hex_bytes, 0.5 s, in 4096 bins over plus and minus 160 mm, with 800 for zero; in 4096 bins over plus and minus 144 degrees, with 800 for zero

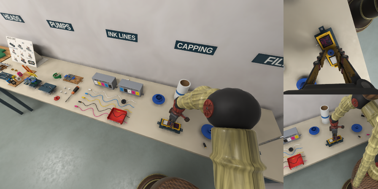R 238 858 395, 0 100 0, -66 0 -75, 35. Base. Camera 934, 0 78 62, 100 0 0

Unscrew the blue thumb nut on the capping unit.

8077FA80D802802A9CBB4800800800
